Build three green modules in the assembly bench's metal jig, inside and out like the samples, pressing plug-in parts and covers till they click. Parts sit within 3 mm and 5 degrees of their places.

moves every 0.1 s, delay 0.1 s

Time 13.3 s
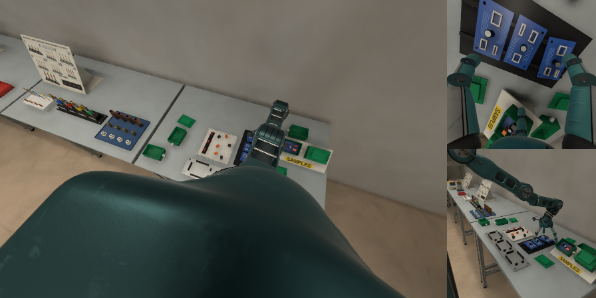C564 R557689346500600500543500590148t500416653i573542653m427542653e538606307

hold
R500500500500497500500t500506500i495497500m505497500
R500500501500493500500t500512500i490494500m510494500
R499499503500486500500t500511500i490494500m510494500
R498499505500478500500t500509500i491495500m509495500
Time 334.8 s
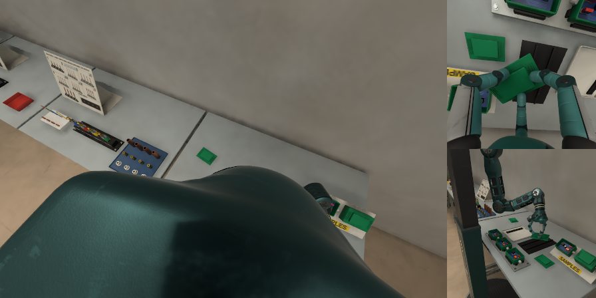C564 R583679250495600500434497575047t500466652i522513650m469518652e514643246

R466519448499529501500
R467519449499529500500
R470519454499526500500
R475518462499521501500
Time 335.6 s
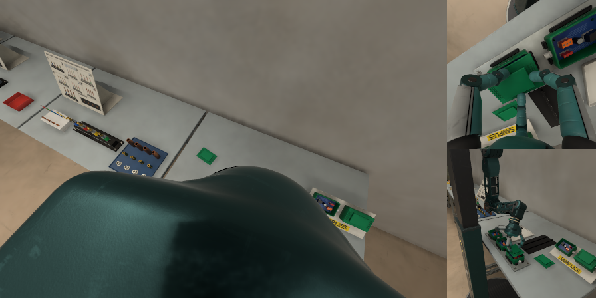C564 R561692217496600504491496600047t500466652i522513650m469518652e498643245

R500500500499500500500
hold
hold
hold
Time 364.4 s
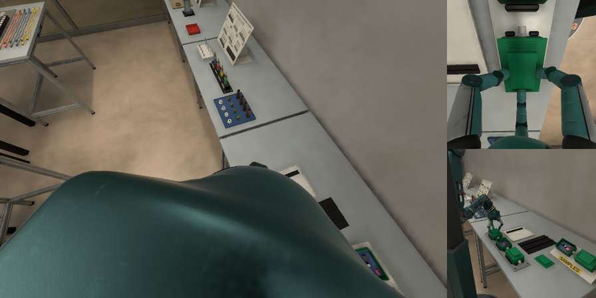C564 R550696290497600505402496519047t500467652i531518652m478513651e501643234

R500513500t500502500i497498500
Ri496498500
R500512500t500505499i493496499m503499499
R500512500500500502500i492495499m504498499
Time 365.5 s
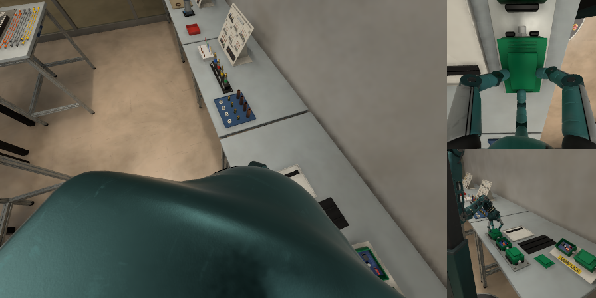C564 R551697290498600503402498520047t500467651i532519651m478513651e502643235

Rt500500501i499500500m500500501
Rt500499500i501500500m499501500
Rt500498500i502501500m498501500
Rt500497501i502501501
Rt500496501i503502501m497502500
Rt500495502i504502502
Rt500494502i505503502
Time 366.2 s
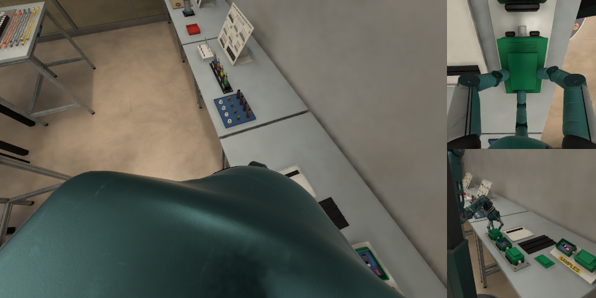C564 R551697290498600504402498520049t500467650i533519650m476514651e502643235

Rt500493502i505503503
Rt500492503i506503503
Rt500491503i507504503
hold
R499503499t500490503i508505504
R499491499t500489504i509505504
R501485499
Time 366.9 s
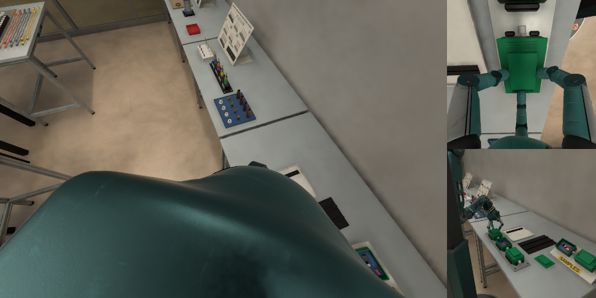C564 R551697290498600504402497519054t500465651i534520651m474515651e502643234

R503485498t500501500i500500499m497502500
R507489491501503500500t500504499i495497499m493504501
R515492481500506500500i494496499
R524494470499509499500m495503501
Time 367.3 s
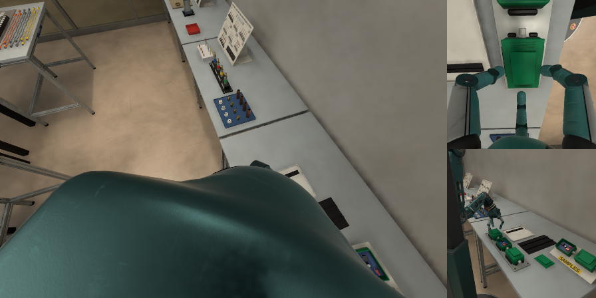C564 R551691288497600505402496521063t500459653i539522653m471517651e501643234

R530498461499511499500
R533501455499513499500
R534502453499514499500
R534502453498514498500
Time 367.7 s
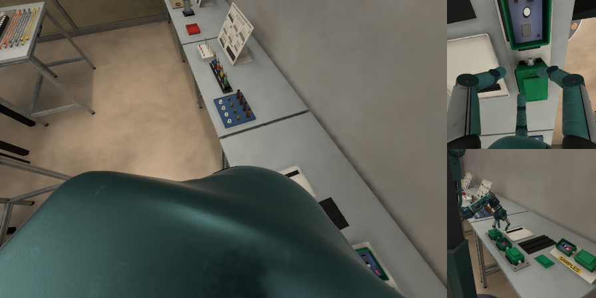C564 R563690273498600504406496535062t500460652i535520653m467519652e497643236

R534502453498513498500
R535502454498513498500
R535502455498514499500
R536502454497514499500
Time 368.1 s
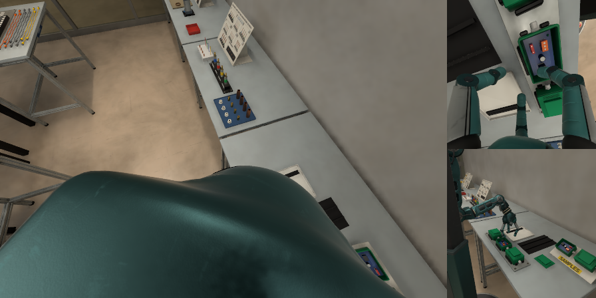C564 R577691253500600504415498553062t500460652i534520653m467519652e500644241

R536502454497513499500
R535503454497513498500
R535505454498514498500
R535508455498514499500
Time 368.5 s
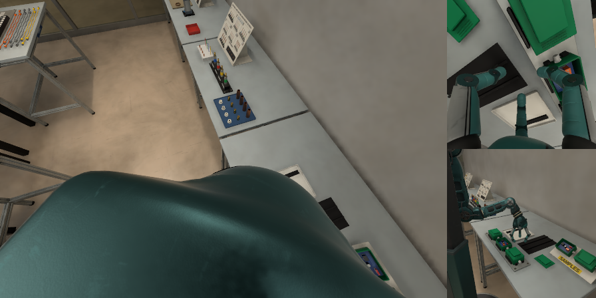C564 R592692234501600501427500568062t500460652i534520653m467519652e513644244

R536510455498514499500
R536511454497513499500
R536511454497513499500
R535511456498513499500
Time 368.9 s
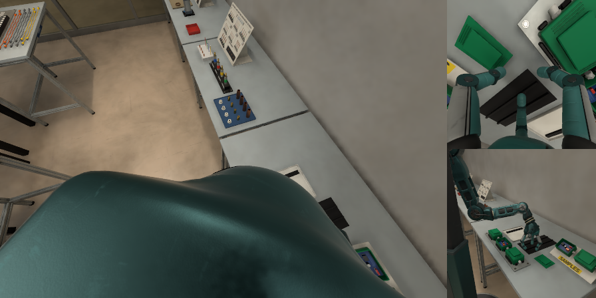C564 R606696215502600499442502581062t500460652i534520653m467519652e530641240

R533510459498513499500
R527508466498510500500
R519505477498507499500
R511503488499504499500
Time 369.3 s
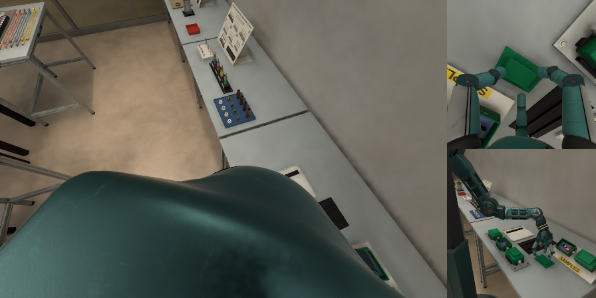C564 R619700197501600496457504590062t500460652i534520653m467519652e548633232

hold
hold
hold
hold
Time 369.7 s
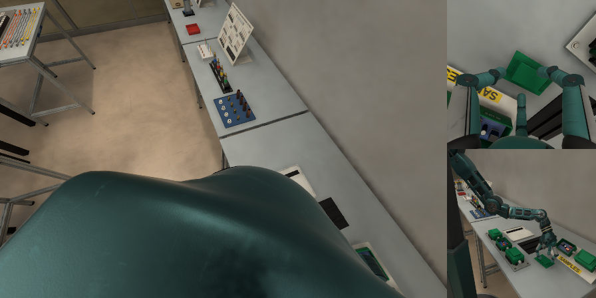C564 R622701194502600496460505592062t500460652i534520653m467519652e552630231

hold
hold
hold
R500504500t500499500i501501500m498501500
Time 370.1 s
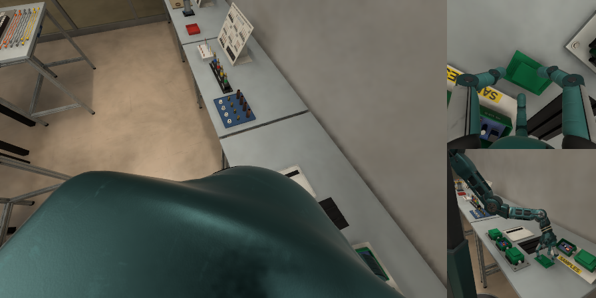C564 R622701194502600496460505592062t500460652i534520653m467519652e552630231

R500509500
R500514500
R500516500
R500512500
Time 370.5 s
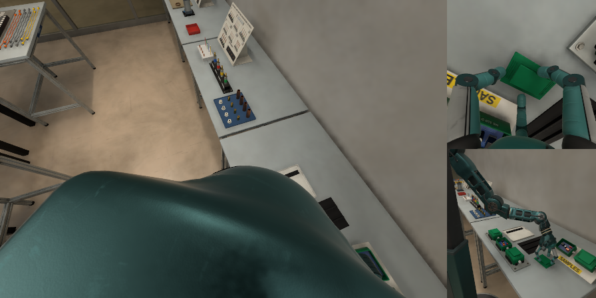C564 R622705194502600496460505592065t500460652i535520653m465520652e553629230

R500507500
hold
hold
Rt500503500i498499500m502499500
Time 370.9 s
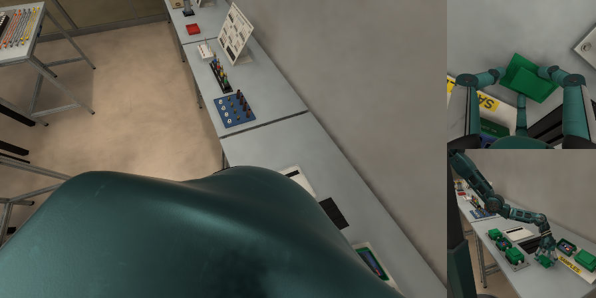C564 R622707194502600496460505592065t500459652i535520652m465520652e554628230

Rt500505500i496498500m504498500
Rt500505500
Rt500505500m504498500
Rt500503500i496498500m504498500
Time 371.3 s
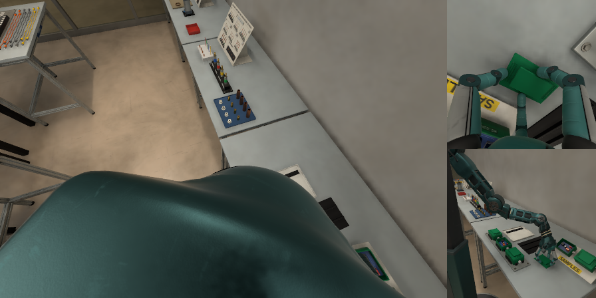C564 R622707194502600496460505592059t500464652i534520652m467519652e554628230

Ri496498500
Ri496498500m503498500
Rt500503499i497498499m503498499
Rt500506498i493496498m507496498
hold
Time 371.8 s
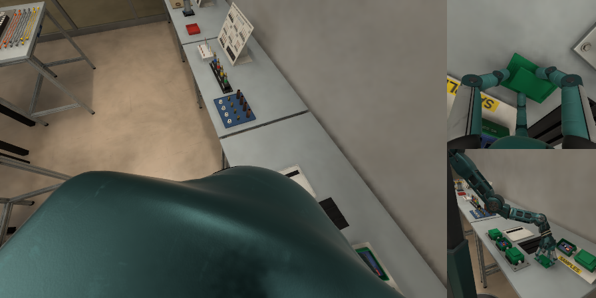C564 R622707194502600496460505592053t500468652i532518652m469518652e554628230

Rt500504499
hold
Rt500494502i498499501m501499501
Ri497498501
hold
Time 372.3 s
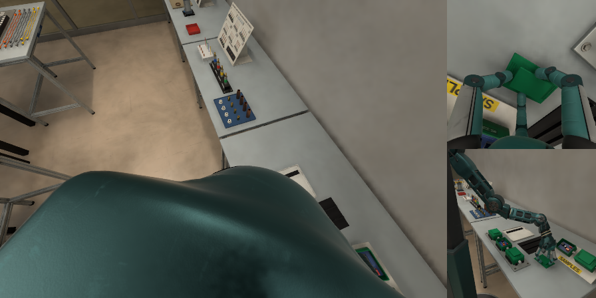C564 R622707194502600496460505592049t500472651i531518652m470517652e554628230

hold
Ri496498500m502499500
R500501500
R500498500i495497500
R500493500m503498500
R500488500i495497499
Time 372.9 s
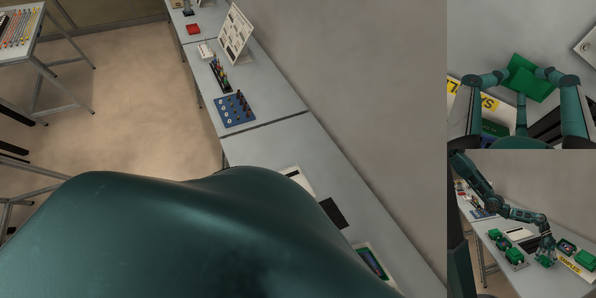C564 R622707194502600496460505592053t500466653i531518653m469518653e554629230

R500487501m504497499
R499489500i495497498
R499494500m505497498
Rm506497498
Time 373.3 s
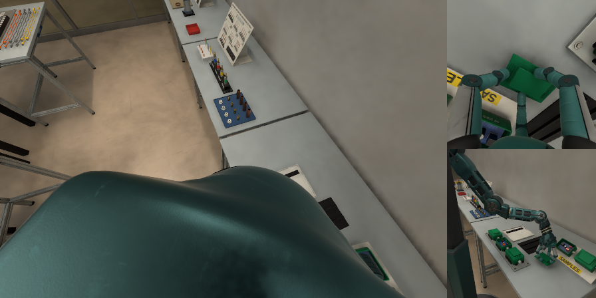C564 R622702194502600495460505592053t500466653i530517653m469518654e552630231

hold
Ri495497498m506496498
Rm507496498
R500496500
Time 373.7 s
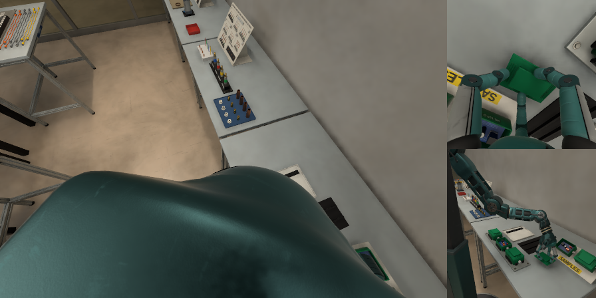C564 R622702194502600496460505592052t500466653i530517653m469518653e552630231

R500491500m507496498
R500482500i494497498m507496497
R500471500m508496497
R500462501
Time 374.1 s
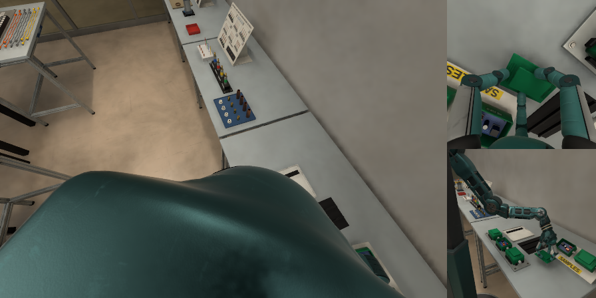C564 R622697194502600495460505592052t500466653i530517653m470517653e551630231

R499458501
R493463506i493496497m507496498
R485473513500501500500i492496497
R474488523
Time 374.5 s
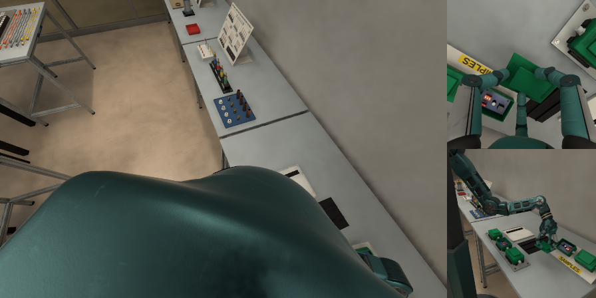C564 R620681196503600495460505592052t500466653i530518652m470517652e549632232

R465500531500501500500i492495498m508496498
R458508536501502501500
R456510538501502500500
R456511538501502500500i491495498
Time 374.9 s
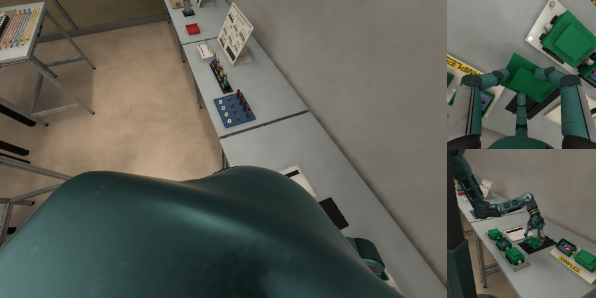C564 R605681209503600496463505593052t500466653i530517652m470517652e536638238

R456511538501502500500m508495498
R457511538501502500500
R457511538501502500500
R457511538500502500500i491495497m509495498
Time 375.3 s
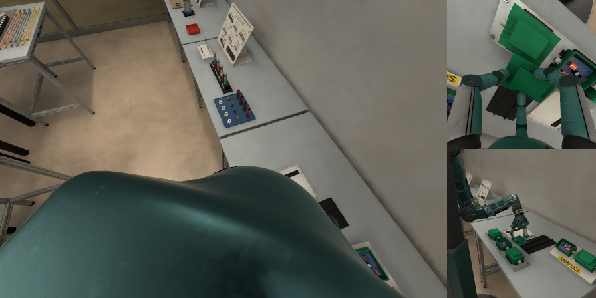C564 R587685225504600496465505594052t500466653i530517653m470517653e517643243

R457511538501502500500
R461511535
R466512530501502501500i490494497
R477511521m510494497
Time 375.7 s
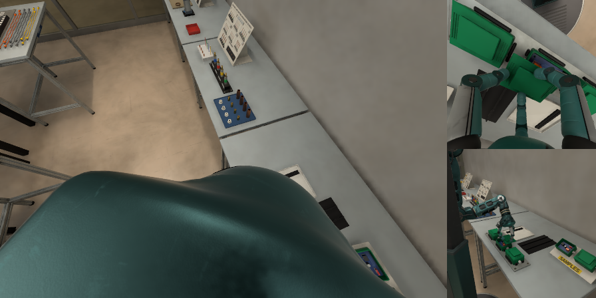C564 R570689240505600496467506594052t500466653i530517652m470517653e500644242

R488509511
R496506504
R499503502
hold
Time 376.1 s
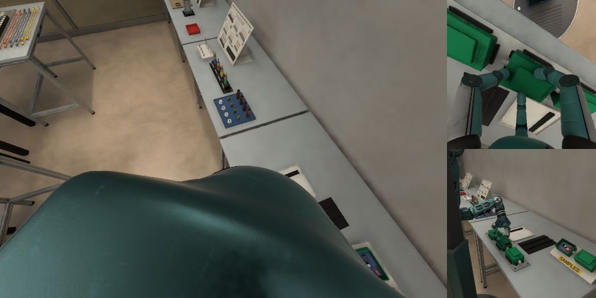C564 R565692244504600496468505595052t500466653i529517652m470517653e496643239

Rm511494497
hold
Rm511494496
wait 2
Ri489494497m511494496
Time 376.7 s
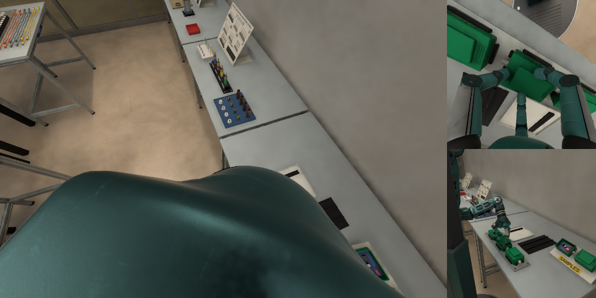C564 R565693244504600496468505595051t500466653i530517652m470517653e496643239

R500501500
R501504500500499499500
R501507500
R500508500501499499500i488493497
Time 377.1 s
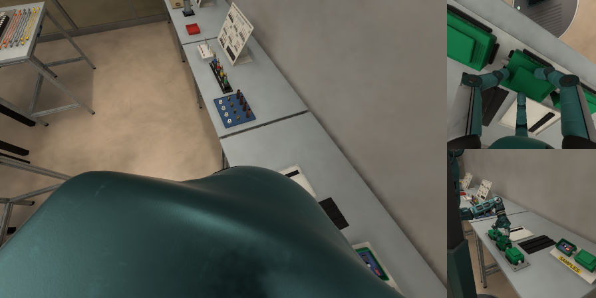C564 R565693244504600496468505595051t500466653i530517653m471517652e496643239

R500508500m511494496
R500509500
R500510500i488493496
R500512500
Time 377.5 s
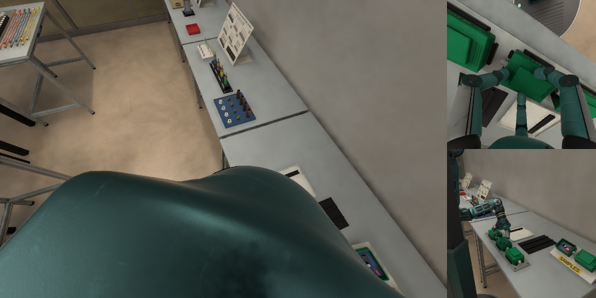C564 R566696244505600497467504594051t500466653i530517653m471517652e496643239

R500513500
Ri488493498
Rm512493498
Ri488493499
